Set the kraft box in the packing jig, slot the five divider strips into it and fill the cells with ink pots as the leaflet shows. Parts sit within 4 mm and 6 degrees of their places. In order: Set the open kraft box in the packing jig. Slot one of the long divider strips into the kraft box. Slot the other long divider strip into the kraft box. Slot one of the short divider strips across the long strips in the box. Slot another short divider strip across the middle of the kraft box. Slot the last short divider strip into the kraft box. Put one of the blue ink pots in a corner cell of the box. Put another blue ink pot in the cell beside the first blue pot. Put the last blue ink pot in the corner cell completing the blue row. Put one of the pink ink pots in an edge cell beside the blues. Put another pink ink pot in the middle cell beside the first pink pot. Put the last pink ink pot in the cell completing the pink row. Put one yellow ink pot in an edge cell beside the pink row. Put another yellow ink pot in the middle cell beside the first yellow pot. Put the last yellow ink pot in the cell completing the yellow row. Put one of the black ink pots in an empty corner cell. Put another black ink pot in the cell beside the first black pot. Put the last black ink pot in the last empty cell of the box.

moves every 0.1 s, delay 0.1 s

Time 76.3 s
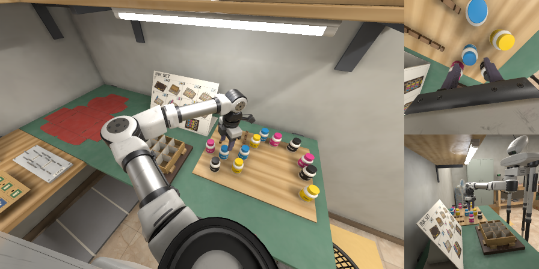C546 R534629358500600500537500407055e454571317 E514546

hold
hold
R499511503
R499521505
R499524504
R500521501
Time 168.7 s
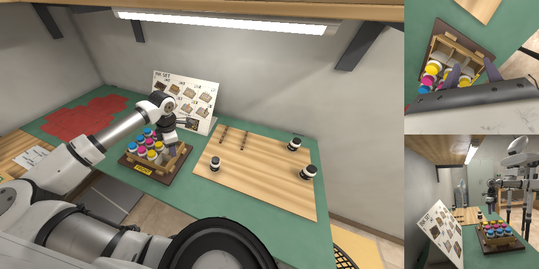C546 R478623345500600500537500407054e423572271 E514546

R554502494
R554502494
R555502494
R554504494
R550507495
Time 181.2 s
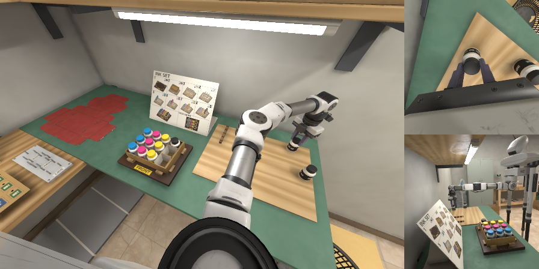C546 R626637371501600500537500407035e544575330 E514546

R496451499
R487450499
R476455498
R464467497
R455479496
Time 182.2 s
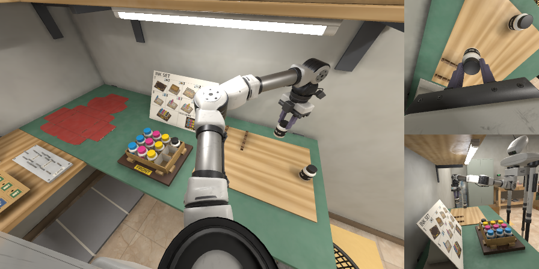C546 R593608368501600501537500407035e509560335 E514546

R446501495
R446501495
R447500494
R447500494
R447500495
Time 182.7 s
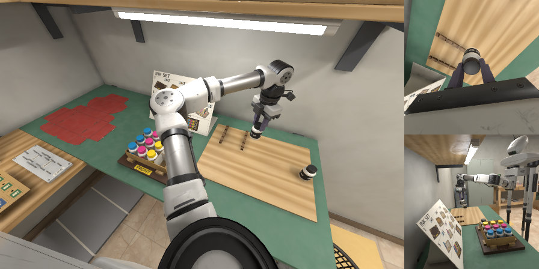C546 R565608365501600500537500407035e481559330 E514546

R447500496
R447500495
R447500495
R447500495
R447500495
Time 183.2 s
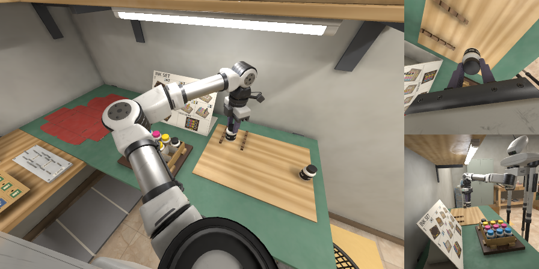C546 R536608362501600500537500407035e457561317 E514546

R447500494e466509470
R448500494e470508470
R448500495
R447500495
R447500495e477495464
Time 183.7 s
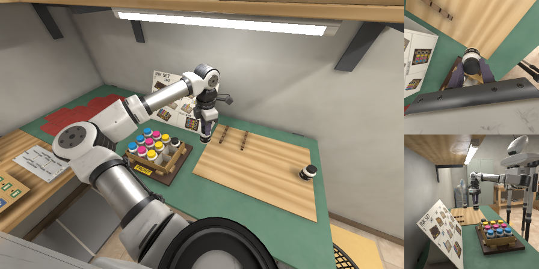C546 R507608359501600500537500407035e439564300 E514546

R448500495e481488464
R448500495e483493466
R448502495
R451506495
R464511496
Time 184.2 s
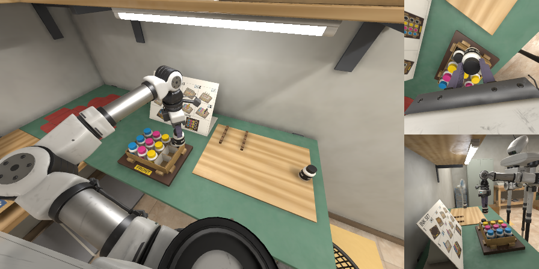C546 R478609357501600501537500407035e428563281 E514546

R479513498
R490509500
R497503500
hold
hold
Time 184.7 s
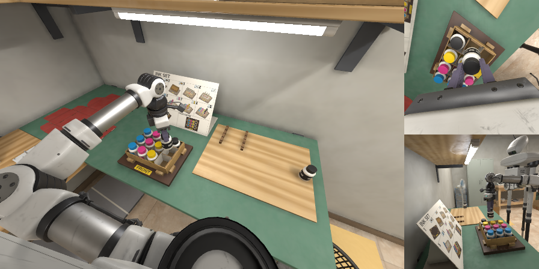C546 R467614356501600501537500407035e425566275 E514546

hold
hold
R500508499
R500516499
R500519500499500500500
R500517500
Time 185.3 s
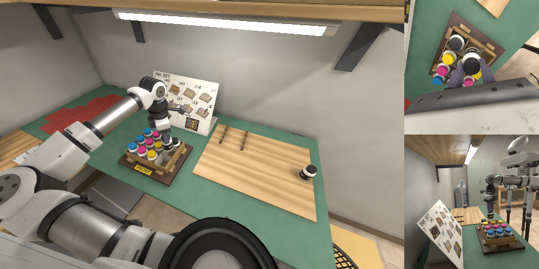C546 R467617355501600501537500407035e425568275 E514546

R500517500
R500519500
R500521500
R500523499
R500521500
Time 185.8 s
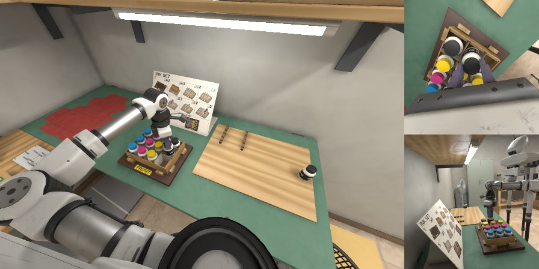C546 R467627355501600500537499407035e425573275 E514546

R500517500
R500510500
hold
hold
R500501500500500500519
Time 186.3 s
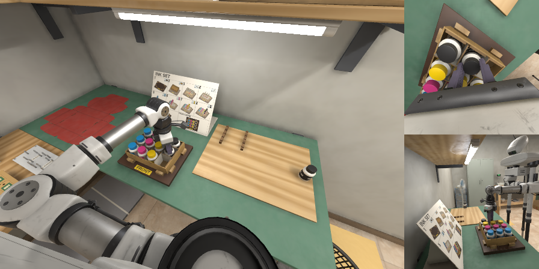C546 R467635355501600500537500407035e424576275 E514546

hold
hold
hold
hold
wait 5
R500487500
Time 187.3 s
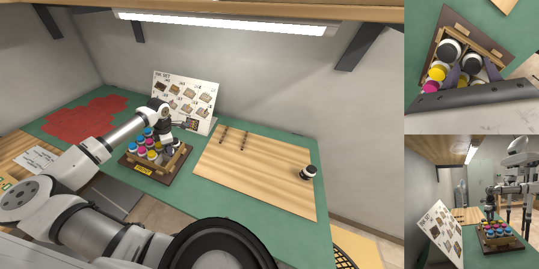C546 R467635355501600500537499407054e424576275 E514546

R503474500
R519471497
R537476494
R548486493
R553495492500500501500
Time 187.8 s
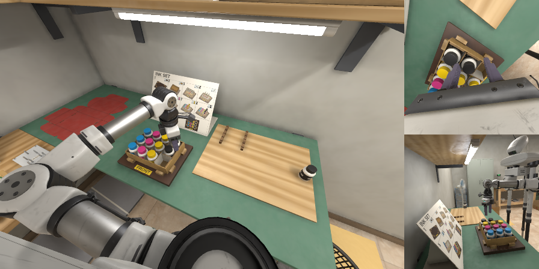C546 R478623354501600500537500407054e426570278 E514546

R554500492e513499528
R554501491
R554501492
R555500492
R555500492
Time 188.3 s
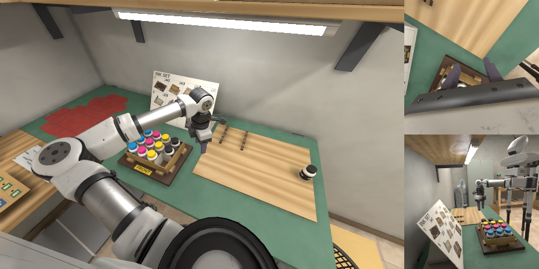C546 R508623349500600500537500407054e434568293 E514546

R554501492
R554501492
R554501491
R555500491
R555500492e541500532
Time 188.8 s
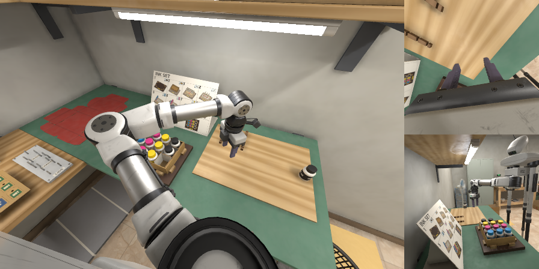C546 R537623344500600499537500407054e450565313 E514546

R554501492
R554501492
R554500492501500499500
R555500492
R555500492
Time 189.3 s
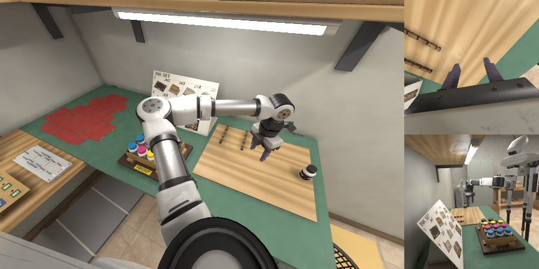C546 R567623340500600500537500407054e474564328 E514546

R554501492
R554501491
R555500491
R555500492
R554501492
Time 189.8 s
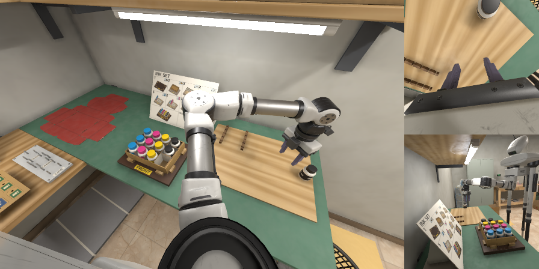C546 R597624335500600500537500407054e503563335 E514546

R553503492
R550506492
R538510494
R524513497
R510510499
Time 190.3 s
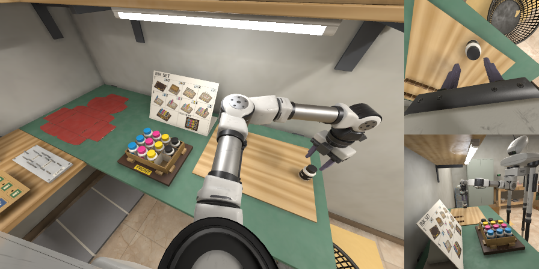C546 R622627331500600500537500407054e530565334 E514546

hold
R500500500
hold
R500502500e499506501
R500510499e501509501
R501520499
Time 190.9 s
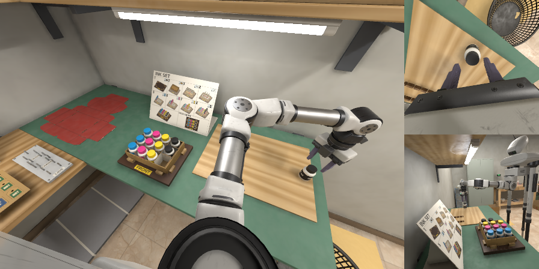C546 R623629331500600500537500407054e532568334 E514546

R501523499
R500520499
R500512500
R500504500
hold
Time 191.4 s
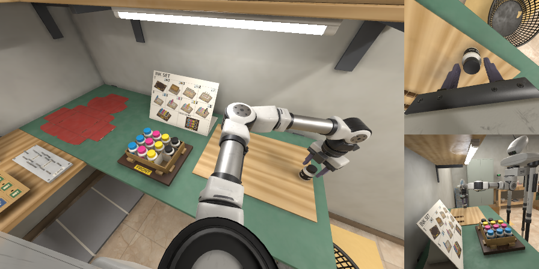C546 R623639331500600500537500407054e533572334 E514546

R500500500500501500477
hold
hold
hold
hold
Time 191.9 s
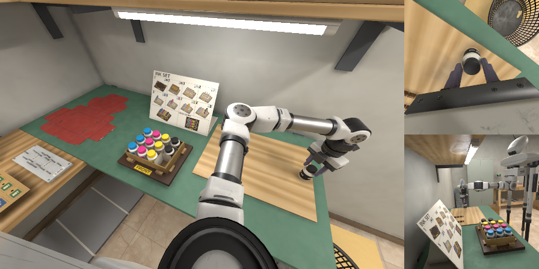C546 R624639331500600500536500407038e533572334 E514546

hold
hold
R500499500500500500495
hold
hold
R500500500
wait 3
R500487500
R500473500
R498459500
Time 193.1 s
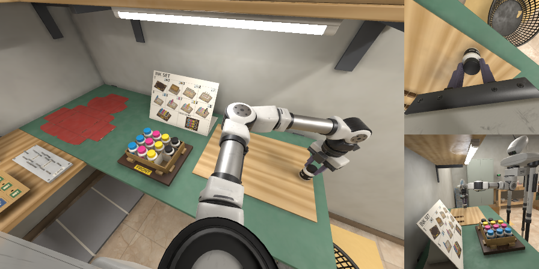C546 R624637331500600500536500407035e533571334 E514546

R495451500
R486450501
R475456502
R462468503
R453481504
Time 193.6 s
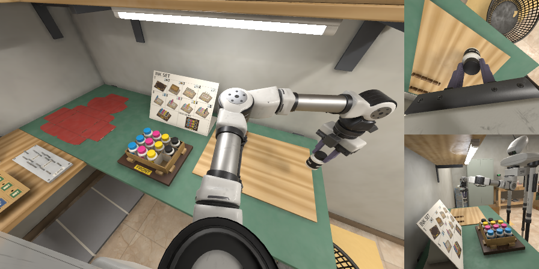C546 R619615331501600500536500407035e526559333 E514546

R448492504
R446498504
R446500504e448504498
R446501504
R446501505
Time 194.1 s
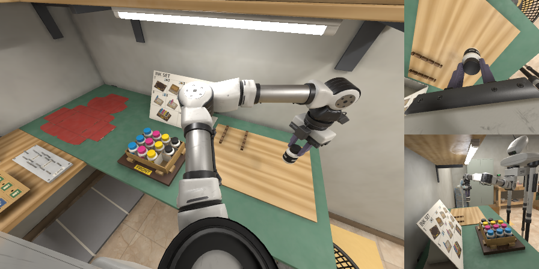C546 R590608333501600500536500407035e499557334 E514546

R446501505
R446500504
R446500504
R446500504
R446500504
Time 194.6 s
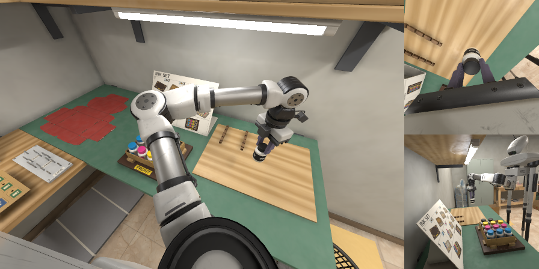C546 R561608336501600500536500407035e471559325 E514546

R446500504
R447500504
R447500504
R447500504e463495460
R446500504e467493458
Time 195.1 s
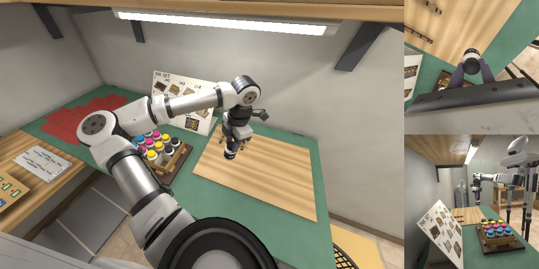C546 R532608338501600500536500407035e446563309 E514546

R446500504
R447500504
R447500504e478499460
R447500504e482490459
R446499504e485495462
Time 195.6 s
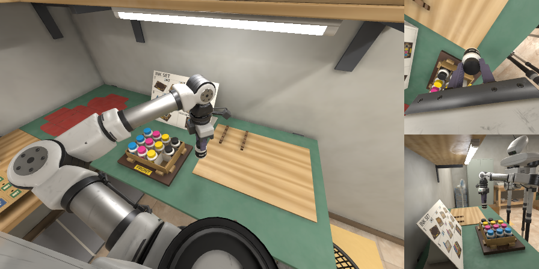C546 R502608340501600500536500407035e430563286 E514546

R446499504499499500500
R447500504
R448503504
R451506504
R463510503
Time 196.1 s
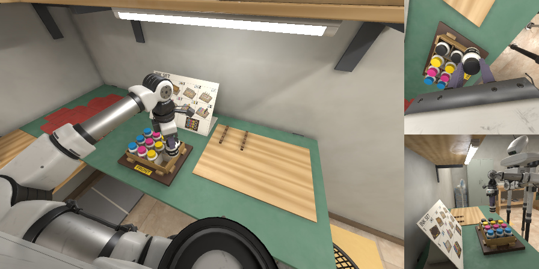C546 R473609342501600500537499407035e423565268 E514546

R478513502
R490509501
hold
hold
hold
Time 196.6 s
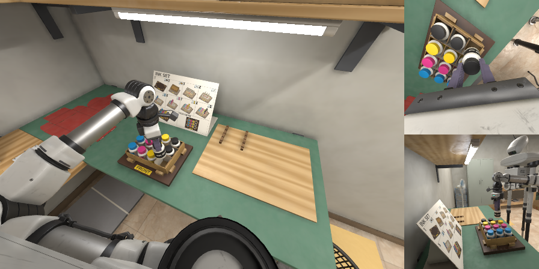C546 R462613343500600500537500407035e422568263 E514546

hold
R501508499
R501517499
R500519499
R499517499500500501500
R500517500
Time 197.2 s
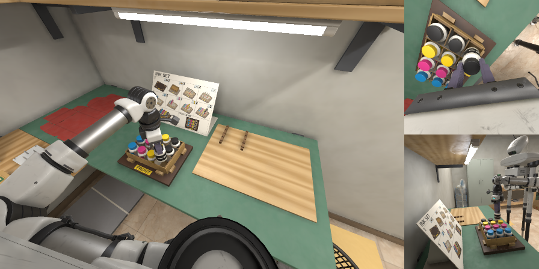C546 R462619343500600500537500407035e422571262 E514546

R500518500
R500521500
R500523500
R501521500
R500517500
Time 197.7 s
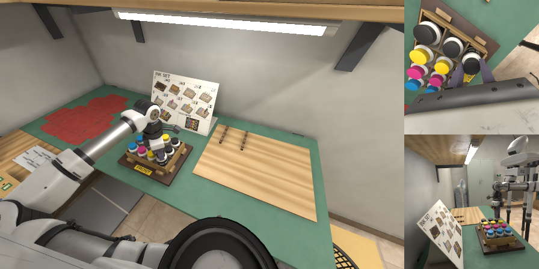C546 R462630343500600500537500407035e421576262 E514546

R500510500
R500503500
hold
hold
R500501500500500500519
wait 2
